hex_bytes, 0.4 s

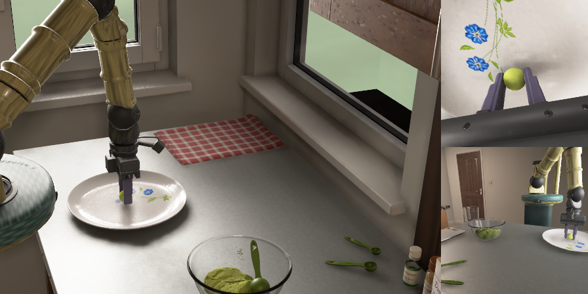R -220 914 1592, -1 100 0, 37 0 -93, 29. Camera 943, 1 44 90, 100 -2 0

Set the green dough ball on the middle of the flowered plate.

8007FF863800800800BCD
